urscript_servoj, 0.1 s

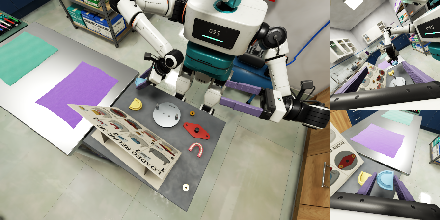R joints 120 24 -119 113 -87 102 154, 426 -249 99, 16 -62 -77, -97 -25 0, 61. L joints 41 38 -1 103 -58 85 -63, 436 143 295, 4 -99 -12, -91 1 -42, 128. Torso joints 331. Base. Camera 796 86 736, -40 -21 -89, -46 89 0
servoj([2.0967, 0.4270, -2.0851, 1.9769, -1.5146, 1.7864, 2.6964]) # right
rq_move(133) # right
servoj([0.7130, 0.6696, -0.0160, 1.8006, -1.0202, 1.4824, -1.1070]) # left
rq_move(0) # left
set_torso([0.331])
set_base([0.000, 0.000, 0.0000])

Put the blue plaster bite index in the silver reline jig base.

servoj([2.1259, 0.4439, -2.0697, 2.0799, -1.6141, 1.7270, 2.5605]) # right
rq_move(153) # right
servoj([0.7136, 0.6696, -0.0168, 1.8017, -1.0212, 1.4818, -1.1058]) # left
set_base([0.000, 0.000, -0.0002])
